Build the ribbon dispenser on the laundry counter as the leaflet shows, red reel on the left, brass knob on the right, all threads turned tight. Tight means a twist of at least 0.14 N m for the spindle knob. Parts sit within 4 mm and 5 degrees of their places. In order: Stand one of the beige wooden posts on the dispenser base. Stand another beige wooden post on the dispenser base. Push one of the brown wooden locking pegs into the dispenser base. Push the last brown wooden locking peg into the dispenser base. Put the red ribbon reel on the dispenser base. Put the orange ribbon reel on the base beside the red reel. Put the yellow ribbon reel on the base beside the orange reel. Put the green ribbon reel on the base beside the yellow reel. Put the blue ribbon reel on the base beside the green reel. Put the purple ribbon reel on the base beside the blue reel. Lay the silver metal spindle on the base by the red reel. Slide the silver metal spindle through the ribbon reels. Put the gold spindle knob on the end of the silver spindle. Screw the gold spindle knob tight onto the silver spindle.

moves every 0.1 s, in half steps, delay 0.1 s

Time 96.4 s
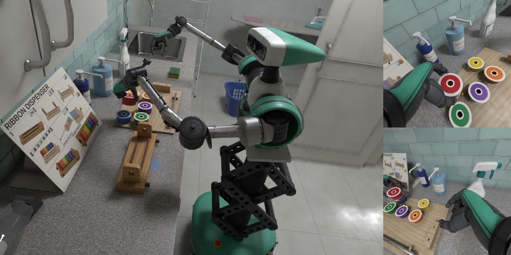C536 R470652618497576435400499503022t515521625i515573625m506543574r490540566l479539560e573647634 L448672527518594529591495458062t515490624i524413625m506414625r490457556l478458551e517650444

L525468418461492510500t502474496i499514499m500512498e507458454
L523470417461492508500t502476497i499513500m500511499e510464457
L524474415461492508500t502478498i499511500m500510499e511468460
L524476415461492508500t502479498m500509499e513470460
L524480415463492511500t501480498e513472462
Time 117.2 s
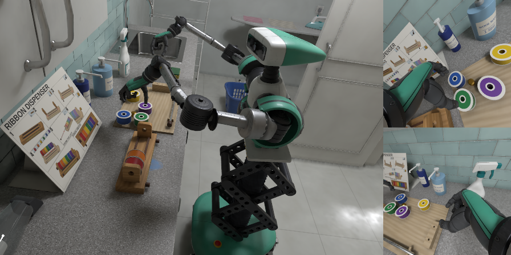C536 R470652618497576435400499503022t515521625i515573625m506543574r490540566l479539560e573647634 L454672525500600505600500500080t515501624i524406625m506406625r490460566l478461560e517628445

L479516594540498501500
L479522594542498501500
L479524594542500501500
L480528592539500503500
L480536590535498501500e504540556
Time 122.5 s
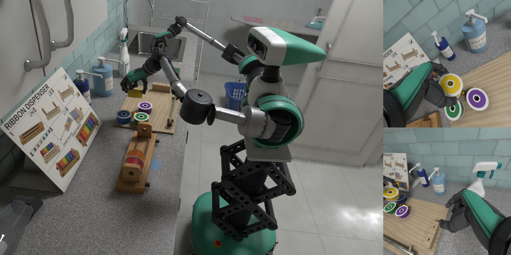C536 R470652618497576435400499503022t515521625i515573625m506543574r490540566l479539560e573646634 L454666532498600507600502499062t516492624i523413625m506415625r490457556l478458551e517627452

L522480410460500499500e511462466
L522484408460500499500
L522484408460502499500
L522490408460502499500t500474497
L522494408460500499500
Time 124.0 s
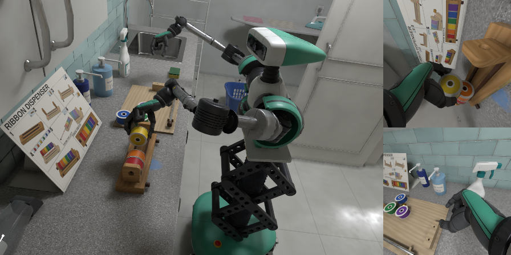C536 R470652618497576435400499503022t515521625i515573625m506543574r490540566l479539560e573647634 L469672462496560420600500495062t515492625i524414625m506415625r490457556l478458551e527616424

L501548484t501475497i499514499e496514499
L501534492t501476497i499513499m500510498
L499522496
L501512496
L501504498t502477498
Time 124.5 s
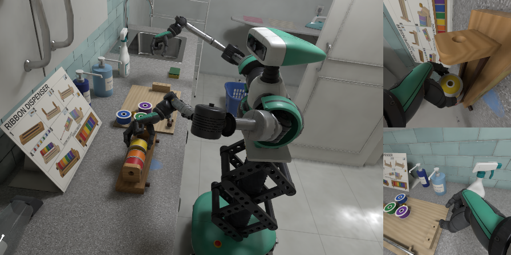C536 R470652618497576435400499503022t515521625i515573625m506543574r490540566l479539560e573647634 L469682458496557418600500495063t515492624i524414625m507415625r490457556l478458551e526621423

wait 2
Lt502472496i498514499m500511498
Lt502469495i498515499m500512498
Li498516499
Li499516499
Lt502471496
L501500498t502472496i499515499
L499502496498498499500t501473496m499511498
L500506494t501475497i499514499m499510499
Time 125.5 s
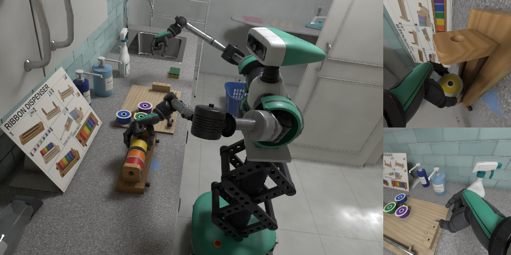C536 R470652618497576435400499503022t515521625i515573625m506543574r490540566l479539560e573647634 L469683458496558418600500495062t516492625i524414625m507415625r490457556l478458551e526621423

L501510492497498501500i499513499
L501510492t501476497
L499508496500498500500
L501506498
L500504500
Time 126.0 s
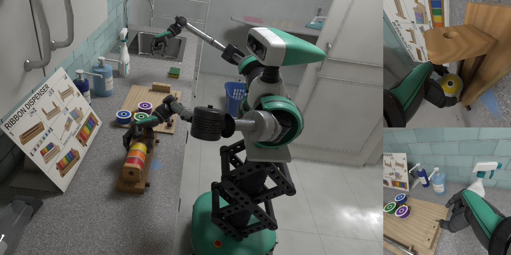C536 R470652618497576435400499503022t515521625i515573625m506543574r490540566l479539560e573647634 L469685456498556418600500497063t516492625i524413625m506415625r490457556l478458551e525622423

L500502500
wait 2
Lt501482499i499510500m500508499
Lt500494500i500503500m500503500
Lt500501500i500499500m500499500
Lt500501500i500499500
Lt500501500i500498500m500498500
Lt500502500i500498500m500498500
Lt500506500i500494500m500494500r500501501l500501501
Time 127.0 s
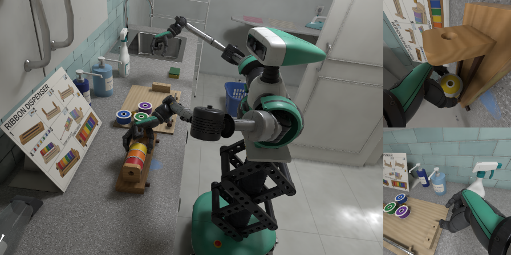C536 R470652618497576435400499503022t515521625i515573625m506543574r490540566l479539560e573647634 L469685456498557418600500497067t515495625i524411625m506413625r490457556l478458551e525622423

Lt500507500i500494500m500493500r500503503
Lt500505500i500496500r500502506l501502505
Lr500501504l501501504
Lr500500503l501502504
Lr500500502l500501505
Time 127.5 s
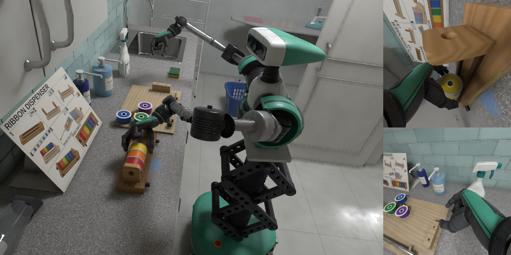C536 R470652618497576435400499503022t515521625i515573625m506543574r490540566l479539560e573647634 L469685456498557418600500497081t515501625i524405625m506405625r490460561l479460555e525622423

Lr500500502
Lr500500502
Lr500500502
L500498500r500500502
L501488503r500500502
L500476506
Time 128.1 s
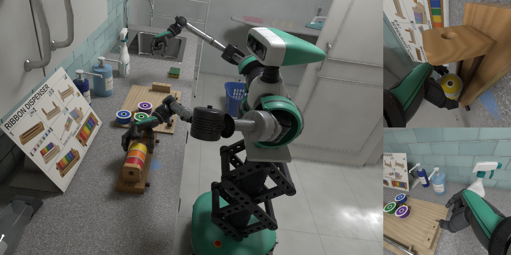C536 R470652618497576435400499503022t515521625i515573625m506543574r490540566l479539560e573647634 L469685456498557418600500497081t515501625i524405625m506405625r490460565l478461559e525622423

L500458513504498501500
L501448522511496504500
L501448530521494505500e506480500
L499456535529492508500e504486501
L497466541535490510500e503494499
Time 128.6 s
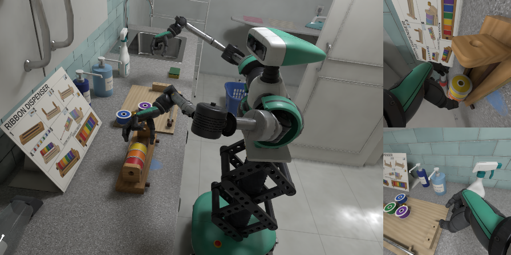C536 R470652618497576435400499503022t515521625i515573625m506543574r490540566l479539560e573647634 L469676461498563422600502500081t515501625i524405625m506405625r490460566l478461560e526619423

L496476545537490510500e499500502
L497486547537490508500e497506501
L494484549539490509500e497506501
L496490549537490508500e495510503
L497494547537490510500e496506505
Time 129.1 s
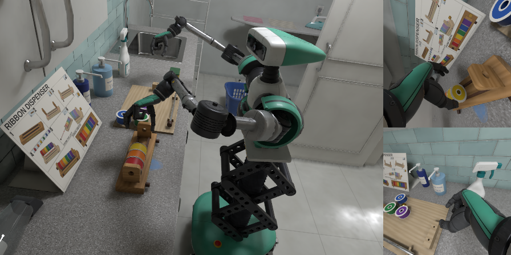C536 R470652618497576435400499503022t515521625i515573625m506543574r490540566l479539560e573647634 L468670474498585447599509511081t515501625i524405625m506405625r490460566l478461560e526619423

L496498549537490510500e495510503
L497502547537488510500e493514502
L494500549539488511500
L497504547539490511500
L499506548537490508500
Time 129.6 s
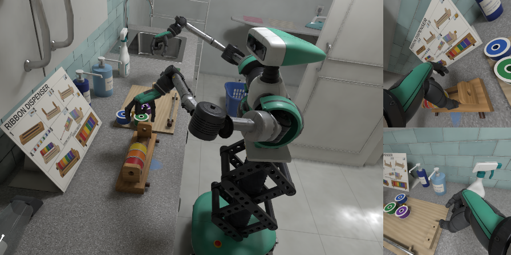C536 R470652618497576435400499503022t515521625i515573625m506543574r490540566l479539560e573647634 L466670488494597477596512524081t515501625i524405625m506405625r490460566l478461560e525622424

L497508547537490508500
L497512547539490511500
L497514546539490511500
L497514546537490510500e496524499
L497518546537490510500e496524501
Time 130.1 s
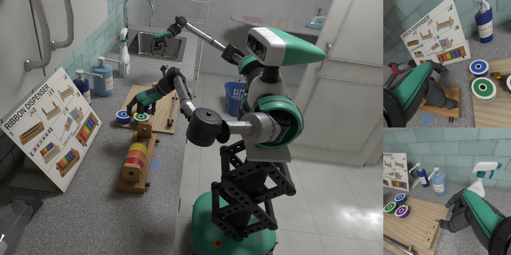C536 R470652618497576435400499503022t515521625i515573625m506543574r490540566l479539560e573647634 L465673502486599510592510537081t515501625i524405625m506405625r490460566l478461560e523628424

L497520546539490511500e496528501
L498524544539490511500e497530501
L497530541537490508500
L497536539533492509500
L501540530525494506500
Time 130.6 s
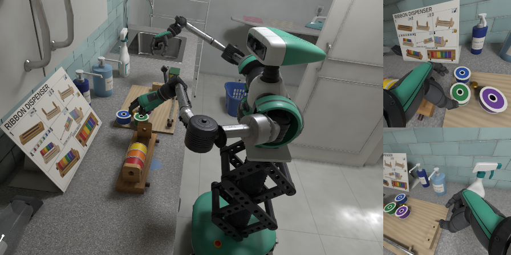C536 R470651618497576435400499503022t515521625i515573625m506543574r490540566l479539560e573646634 L464678514475589539588503548081t515501625i524405625m506405625r490460566l478461560e522635425

L499532521515496505500
L499518510
hold
hold
hold
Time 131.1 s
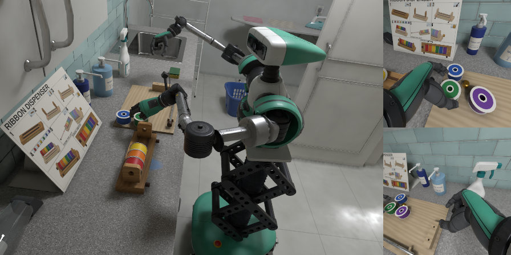C536 R470652618497576435400499503022t515521625i515573625m506543574r490540566l479539560e573646634 L464685520471582549586500551081t515501625i524405625m506405625r490460566l478461560e522641426

hold
hold
L500506500
L500514500
L500524500503500499500
L500528500
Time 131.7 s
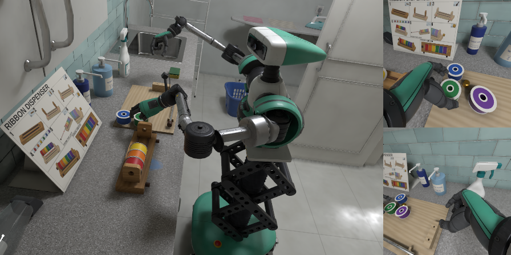C536 R470652618497576435400499503022t515521625i515573625m506543574r490540566l479539560e573646634 L464686520471582549586500551081t515501625i524405625m506405625r490460566l478461560e522642426

L500528500
L502524501e497502501
L502520501e497500501
L500514500e499506502
hold
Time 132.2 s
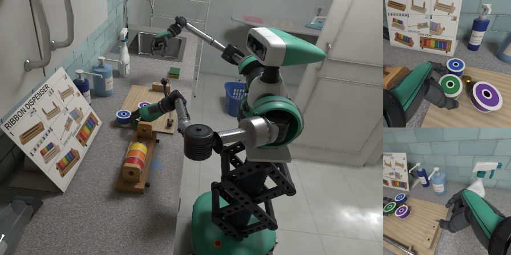C536 R470652618498576435400500503022t515521625i515573625m506543574r490540566l479539560e573647634 L464693520471582550586499551081t515501625i524405625m506405625r490460566l478461560e521644426

hold
hold
hold
Lt500498500i500503500m500503500
Lt500492500i500509500m500509500
Lt500489500i500511500m500511500
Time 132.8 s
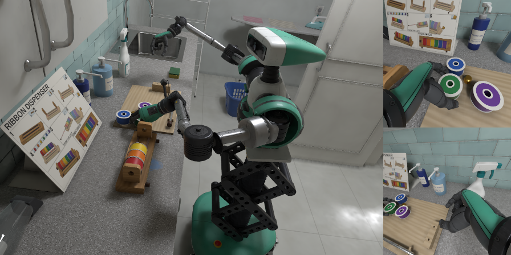C536 R470652618497576435400499503022t515521625i515573625m506543574r490540566l479539560e573647634 L464694520471582550586499551078t515500625i524407625m506407625r490460566l478461560e522645427

Lt500497500i500502500m500502500
Lt500488500i499506500m500505500r500500498l501499498
Lt501478499i499511500m500509499r500500497
Lt502471497i499515500m500514498l501500497
Li499515499r500500497l500500497
Lt502471495i499517498m500514497r500500497
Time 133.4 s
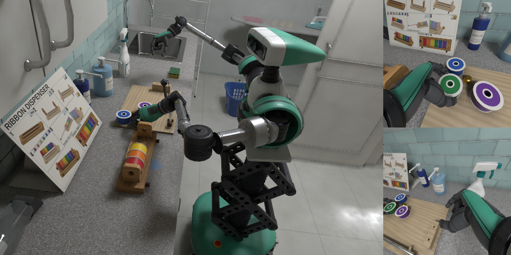C536 R470652618497576435400499503022t515521625i515573625m506543574r490540566l479539560e573647634 L464694520471582550586499551062t515492625i524414626m506415625r490460563l479461557e522645427

Ll500500498
Lr500500497l501499498
L502498501i498516499l501499498
L502488501
L501472498t502473497i498514499m500512498r499499498l500500498
L499452496496500499500t502476497i499513499m500511498
L500438494490502499500t502478498i499512499m500510499l500499498
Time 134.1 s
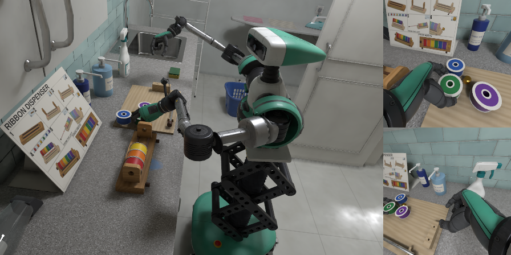C536 R470652618497576435400499503022t515521625i515573625m506543574r490540566l479539560e573647634 L464692520471582550586499551062t515492624i524414625m506415625r491460558l479460553e522644426

L501434490480506496500t502480499m500509499r500499499l500499499e498452506
L501438484473508493500i499511500e497448508
L503446480467510491500r500499499e497448514
L504456474463510490500t502473496i499514499m500511498r500499499
L502456469463510492500t502471496i499515499m500513498
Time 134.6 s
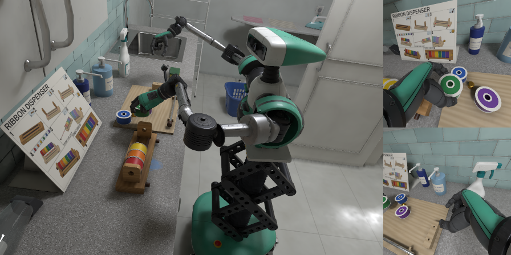C536 R470652618498576435400500503022t515521625i515573625m506543574r490540566l479539560e573647634 L464677516478591535589504546063t515493625i524415626m506415625r490459557l478459551e521633428

L504462468463510490500t502469495i498516498m500514497r500499499
L505464466463510490500i498517498
L506466464463512490500
L504470461465510492500
L505474460465510492500
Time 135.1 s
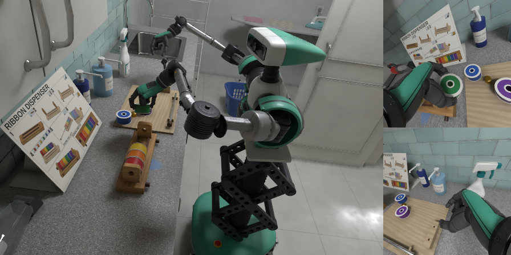C536 R470652618497576435400499503022t515521625i515573625m506543574r490540566l479539560e573647634 L465667506488599505593510534062t515492625i524415625m506415625r490457556l478459551e522624430

L506478458463510490500t502471496i499516499e507470504
L506480458463510490500e507472504
L506482458465510492500e508474501
L506490456463510492500t502472496i498515499m500513498
L504490455463510492500
